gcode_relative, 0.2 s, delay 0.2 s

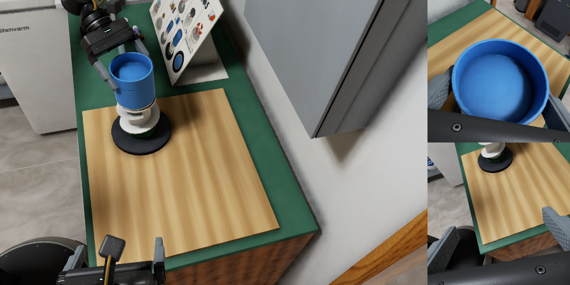R 453 -132 281, 2 76 -65, 100 0 3, 110. L 462 309 234, 50 -62 -61, -78 -63 0, 99. Camera 541 -329 837, 12 57 -81, 99 -12 6

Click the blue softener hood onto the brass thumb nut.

T2 G91 G1 X0.3 Y-0.6 Z-3.6 A0.0 B0.0 C0.0 S89.1
